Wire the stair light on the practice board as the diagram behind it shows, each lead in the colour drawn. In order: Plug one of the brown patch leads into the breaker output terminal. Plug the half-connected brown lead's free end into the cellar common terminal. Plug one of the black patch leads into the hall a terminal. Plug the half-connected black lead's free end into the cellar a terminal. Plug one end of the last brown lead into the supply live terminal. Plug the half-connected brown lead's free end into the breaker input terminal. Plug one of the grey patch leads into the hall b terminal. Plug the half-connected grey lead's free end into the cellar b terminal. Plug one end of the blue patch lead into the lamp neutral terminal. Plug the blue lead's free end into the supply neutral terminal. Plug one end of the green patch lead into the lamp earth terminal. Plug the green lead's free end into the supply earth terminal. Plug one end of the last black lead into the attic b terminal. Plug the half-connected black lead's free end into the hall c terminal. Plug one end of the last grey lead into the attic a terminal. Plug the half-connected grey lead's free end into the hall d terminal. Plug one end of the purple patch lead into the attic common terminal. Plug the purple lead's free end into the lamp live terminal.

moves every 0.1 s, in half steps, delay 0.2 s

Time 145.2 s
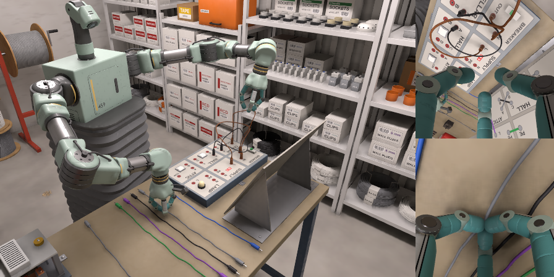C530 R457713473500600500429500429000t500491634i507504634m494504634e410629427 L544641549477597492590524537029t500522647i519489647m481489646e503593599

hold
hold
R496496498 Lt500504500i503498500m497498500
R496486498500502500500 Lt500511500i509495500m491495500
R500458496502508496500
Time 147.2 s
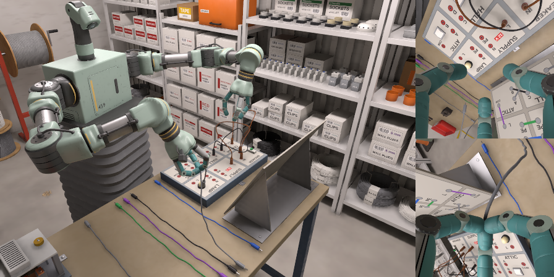C530 R496643443554584502421549537000t500491634i506504634m494504634e399608418 L525642531474595485583530546050t500533647i528484647m472484647e504601599

R618442414517564471500 L412502424496482506500
R618450414517562471500 L412504424494484506500
R608460421515556473500 L414504424494484508500
R591464435513546477500 L414504424494484508500
R560464457507532486500 L412502424494482506500
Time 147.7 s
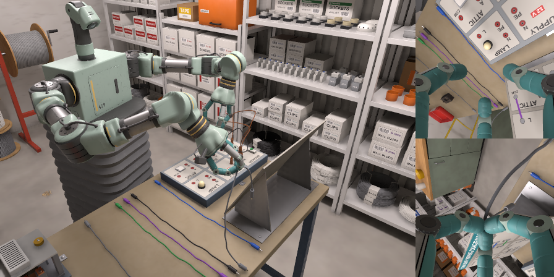C530 R524629423568572484460554574000t500491634i506504634m494504634e414606427 L506643513472594478575535556050t500533647i528484647m472484647e504609592

R529458479504518492500 L412502424494482506500e485546433
R508452494 L412502426494484506500
R498444500 L418502430494486506500
R494432504 L435502443496488504500
R492416508500500498500 L454502462498492504500
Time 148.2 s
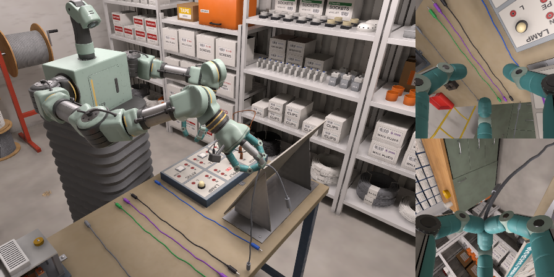C530 R535620415570567475480552583000t500491634i506504634m494504634e425601437 L487644495470591471565541563050t500533647i528484647m472484647e502618578

R487394519502502498500 L477500481498496502500
R479384529504502498500
R468376540506502498500
R458378548508504498500
R447388559512504497500
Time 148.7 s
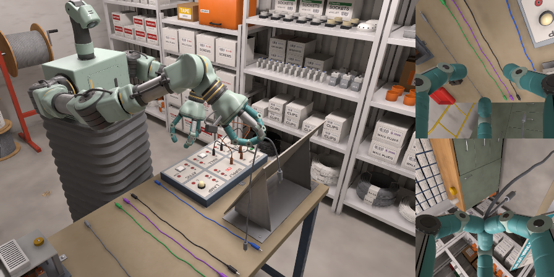C530 R533599417570567475481551584000t500491634i506504634m494504634e426589440 L479645488470590468561544566050t500533647i528484647m472484647e499622570

R441402567514506497500
R432432577516506495500
R424460588518506495500
R415484598522508495500
R407492609524508495500
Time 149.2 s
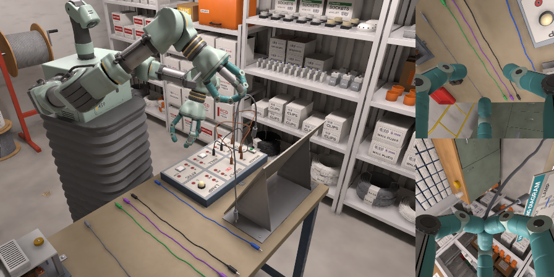C530 R520578432571567479486543589000t500491634i506504634m494504634e420575439 L479645488470590468561544566050t500533647i528484647m472484647e499622570

R401496615526508493500
R400498617526508493500
R403500613524508495500
R411500606522508495500e492504494
R421500596520508497500
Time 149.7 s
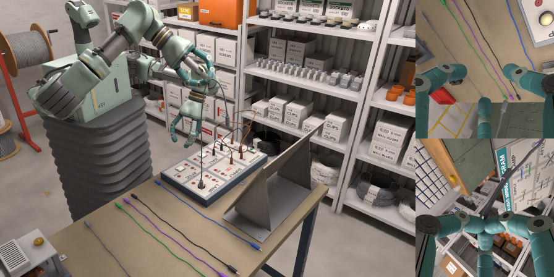C530 R499576456574566486495526596000t500491634i506504634m494504634e409576430 L479645488470590468561544566050t500533647i528484647m472484647e499622570

R430500584520506497500
R439498573516504497500 L498496502
R447498563514504497500
R456498552510504498500
R464498542508502498500
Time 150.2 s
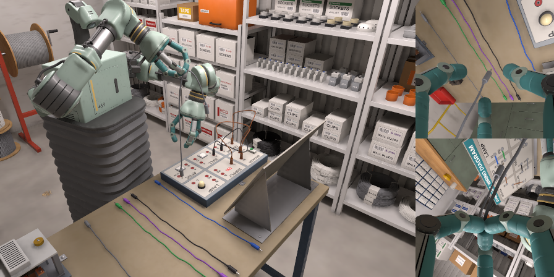C530 R483577476576565491501513599000t500491634i506504634m494504634e407574430 L479645488470590468561544566050t500533647i528484647m472484647e499622570

R475496529506502498500
R483498519
R491498510
hold
hold
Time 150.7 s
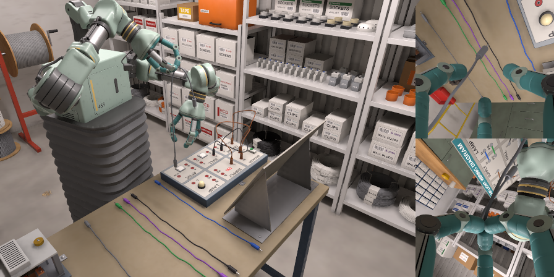C530 R477577483577564493503507600000t500491634i506504634m494504634e408572431 L479645488470590468561544566050t500533647i528484647m472484647e499622570

hold
hold
hold
R498498504 L500498504
hold
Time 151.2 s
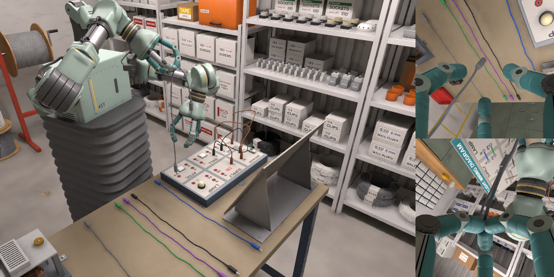C530 R477577483577564493503507600000t500491634i506504634m494504634e408572431 L479645488470590468561544566050t500533647i528484647m472484647e499622570

hold
R498496504
hold
hold
hold
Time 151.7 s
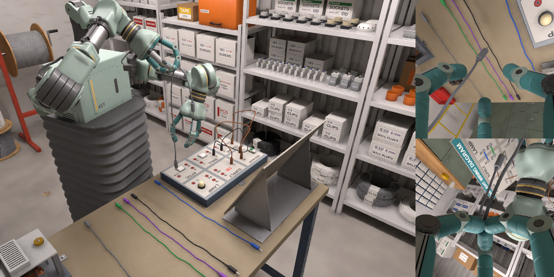C530 R477577483577564493503507600000t500491634i506504634m494504634e408572431 L479645488470590468561544566050t500533647i528484647m472484647e499622570

hold
hold
hold
hold
hold
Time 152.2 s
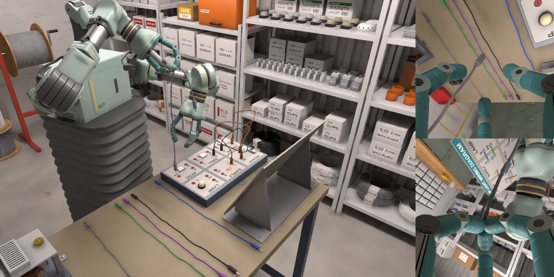C530 R477577483577564493503507600000t500491634i506504634m494504634e408572431 L479645488470590468561544566050t500533647i528484647m472484647e499622570

hold
hold
hold
hold
hold
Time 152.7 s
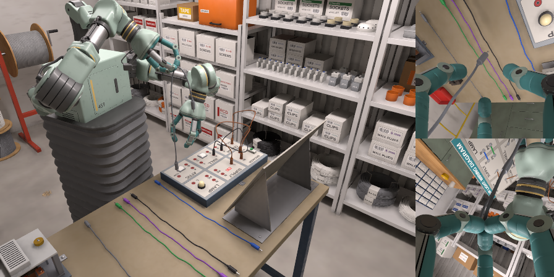C530 R477577483577564493503507600000t500491634i506504634m494504634e408572431 L479645488470590468561544566050t500533647i528484647m472484647e499622570

hold
hold
hold
hold
hold
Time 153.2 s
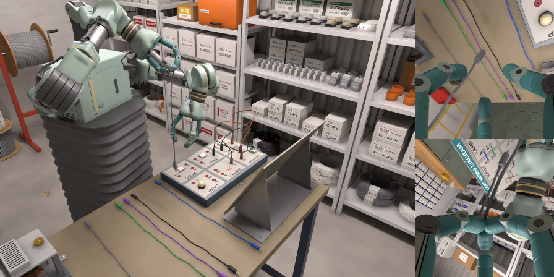C530 R477577483577564493503507600000t500491634i506504634m494504634e408572431 L479645488470590468561544566050t500533647i528484647m472484647e499622570

hold
hold
hold
hold
hold
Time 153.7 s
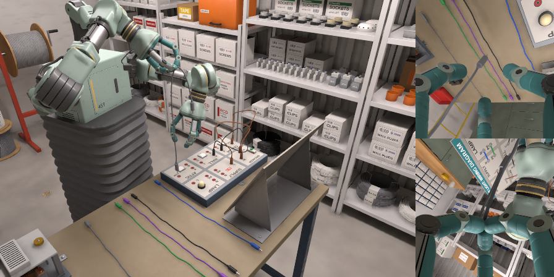C530 R477577483577564493503507600000t500491634i506504634m494504634e408572431 L479645488470590468561544566050t500533647i528484647m472484647e499622570

hold
hold
hold
hold
hold
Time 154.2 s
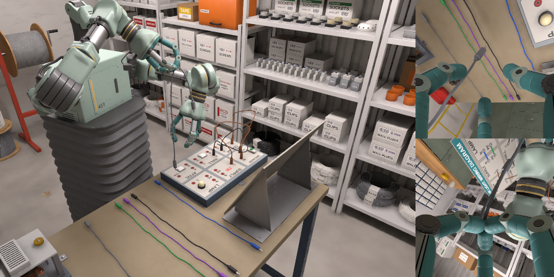C530 R477577483577564493503507600000t500491634i506504634m494504634e408572431 L479645488470590468561544566050t500533647i528484647m472484647e499622570

hold
hold
hold
hold
hold
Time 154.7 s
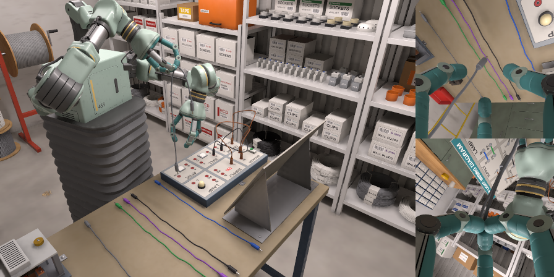C530 R477577483577564493503507600000t500491634i506504634m494504634e408572431 L479645488470590468561544566050t500533647i528484647m472484647e499622570

hold
hold
hold
hold
hold
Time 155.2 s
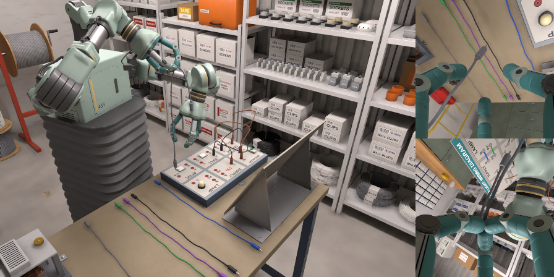C530 R477577483577564493503507600000t500491634i506504634m494504634e408572431 L479645488470590468561544566050t500533647i528484647m472484647e499622570

hold
hold
hold
hold
hold
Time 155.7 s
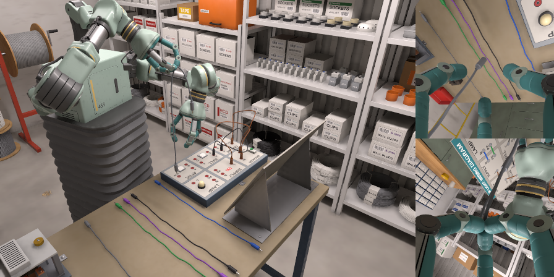C530 R477577483577564493503507600000t500491634i506504634m494504634e408572431 L479645488470590468561544566050t500533647i528484647m472484647e499622570

hold
hold
hold
hold
hold
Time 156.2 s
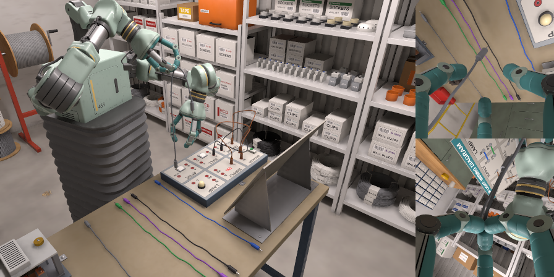C530 R477577483577564493503507600000t500491634i506504634m494504634e408572431 L479645488470590468561544566050t500533647i528484647m472484647e499622570

hold
hold
hold
hold
hold
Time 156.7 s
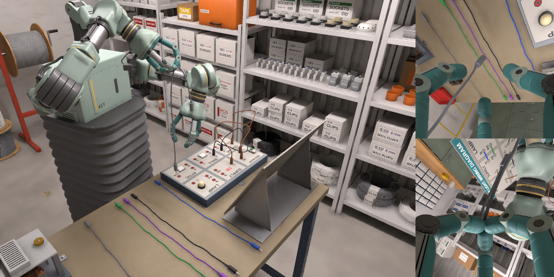C530 R477577483577564493503507600000t500491634i506504634m494504634e408572431 L479645488470590468561544566050t500533647i528484647m472484647e499622570

hold
hold
hold
hold
hold
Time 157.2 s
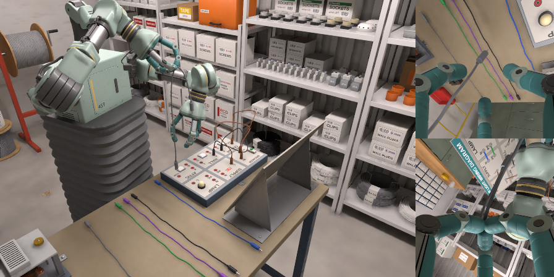C530 R477577483577564493503507600000t500491634i506504634m494504634e408572431 L479645488470590468561544566050t500533647i528484647m472484647e499622570

hold
hold
hold
hold
hold
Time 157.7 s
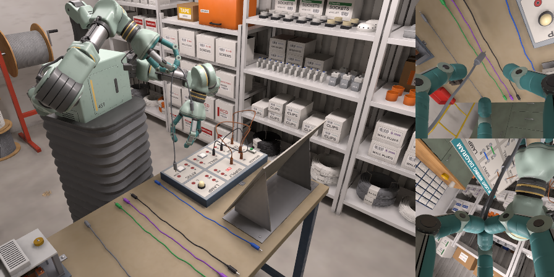C530 R477577483577564493503507600000t500491634i506504634m494504634e408572431 L479645488470590468561544566050t500533647i528484647m472484647e499622570

hold
hold
hold
hold
hold
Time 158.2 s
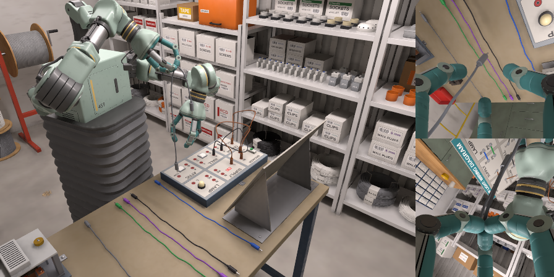C530 R477577483577564493503507600000t500491634i506504634m494504634e408572431 L479645488470590468561544566050t500533647i528484647m472484647e499622570

L492508496t500497500i498501500m502501500
L486522491t500488500i490506500m509505500
L477542481t500487500i490506500m510506500
L471554475t500492500
L467562472t500496498i494503498m506503498
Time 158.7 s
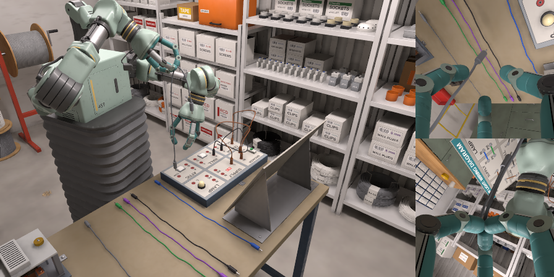C530 R477577483577564493503507600000t500491634i506504634m494504634e408572431 L478647487470590468561544566038t500526647i523486647m476486647e499623570

L467562474t500498500i497502500m503501500
L473550479t500497499i497502499m503501499
L481536485t500494498i494503497m506503497
L490518492t500499500i499501500m500501500
R498498504 Lt500498499i497502499m503502499
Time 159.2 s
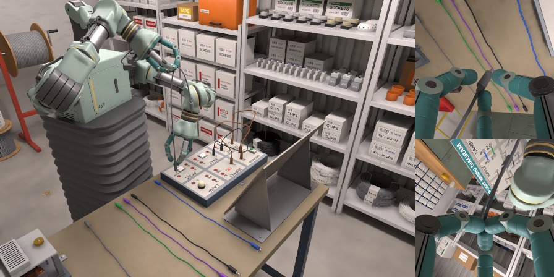C530 R477577483577564493503507600000t500491634i506504634m494504634e408572431 L472661481470590468561544566021t500518646i516491646m484490646e495632565

Lt500502501i502499501m498499501
Lt500502501i502499501m498499501
Lm498499502
hold
hold
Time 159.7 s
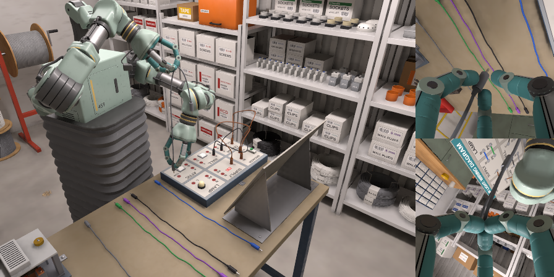C530 R477577483577564493503507600000t500491634i506504634m494504634e408572431 L471663480470590468561544566019t500518646i515492646m485491646e494634564

hold
hold
hold
Lm501501500
L496498498t500496501i497502501m505503500
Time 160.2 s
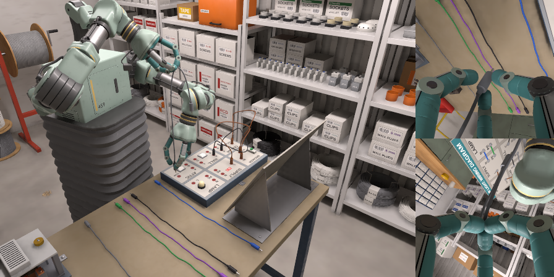C530 R477577483577564493503507600000t500491634i506504634m494504634e408572431 L471663480470590468561544566020t500518646i515491646m484491647e494634564

L494498494
L494498494t500495500i496502500m505503500
Lt500494500i495503500m505503500
Lt500494499i499501499m501501499
Lt500493496i490506494m510506494
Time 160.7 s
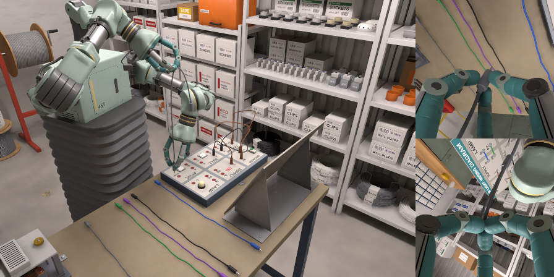C530 R477577483577564493503507600000t500491634i506504634m494504634e408572431 L470663479470590468561544566012t500514647i513493647m488493647e494634563

Lt500486491i480511487m520511486
Lt500481487i474515481m526515480
Lt500482489i475514482m525514482
Li475513482m525513482
hold
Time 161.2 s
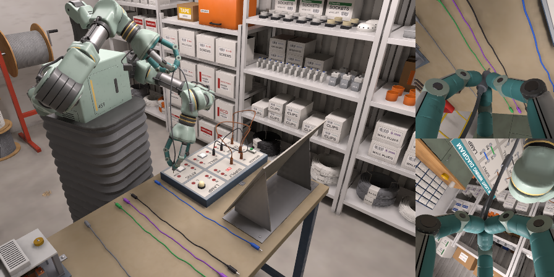C530 R477577483577564493503507600000t500491634i506504634m494504634e408572431 L470663479470590468561544566007t500510645i511494646m490495646e494634563

hold
R502504508502496502500 L505498518
R507514518502492504500 L512498537502502498500
R516522539500490504500 L523498571502506498500
R525526561500488504500 L533496599504508498500
R532530577500486504500 L540496618504510498500
R534534580500486506500 L542496626504510496500
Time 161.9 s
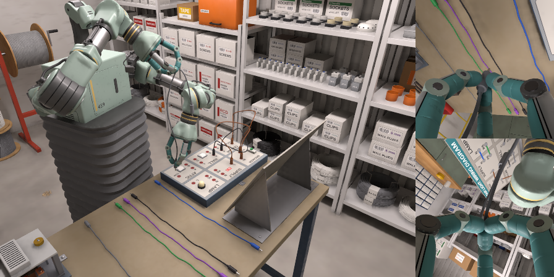C530 R478579486576565497499506600000t500491634i506504634m494504634e410574432 L472663484470590469563543565007t500510645i511494646m490495646e496634568

R534536576500484506500 L542498626504512496500
R531538571502484506500 L542498624506512496500
R529540567502482506500 L542498622506512496500
R529540565502482506500 L542498622506510496500i474512482m525512482
R529540565500482508500 L542498622506510496500e495480606
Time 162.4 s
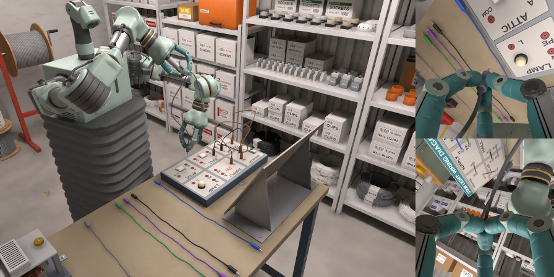C530 R486587503572569505487506599000t500491634i506504634m494504634e423578441 L482663512471592474569539561007t500510645i511494646m490495646e501631593

R529542565500482508500 L542498622506512496500e489480605
R529548565500482506500 L540506620506512496500
R527558559502482506500 L538516614504512496500
R522580549502484506500 L533542605506510496500
R518602537502484506500 L528564591506510496500
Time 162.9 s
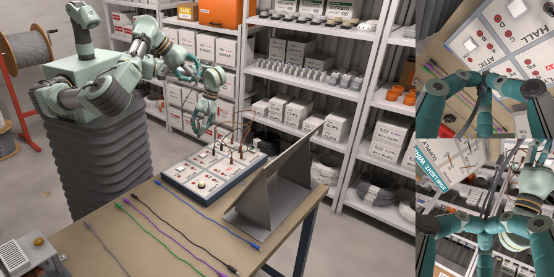C530 R493598518567573516473504596000t500491634i506504634m494504634e433585449 L493663540472594480575534556007t500510645i511494646m490495646e500627619

R513616523502486506500 L523580571506508496500
R508618510502486504500 L517584553504508498500t500484491i474512482m526511482
R500610492500488504500 L509582530
R495598480500490502500 L503574514
R493572482500494502500 L498556504
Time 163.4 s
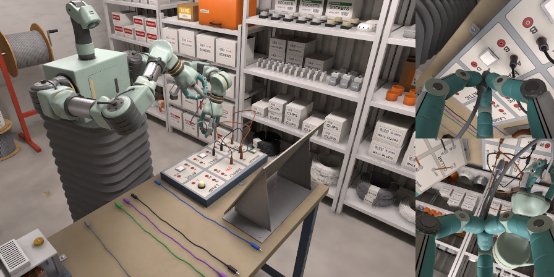C530 R498621527561576524462501592000t500491634i506504634m494504634e438603452 L500678560473595485580531551007t500510645i511494646m490494646e493628635

R494544490 L496538500500500498500
R496518498
L498506500t500482489i476514482m524514482
hold
hold
